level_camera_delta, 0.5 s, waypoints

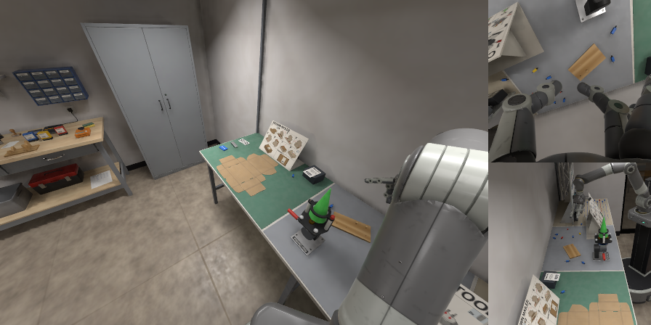R 601 530 404, 0 100 5, -16 -4 99, 26, tips 0 -26 176, 30 124 157, 0 24 178, -30 122 160. Base. Camera 904, 0 62 79, 100 0 0

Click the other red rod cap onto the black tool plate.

R502500498500500500501t500500500i500500500m500500500r500504496 B500500355
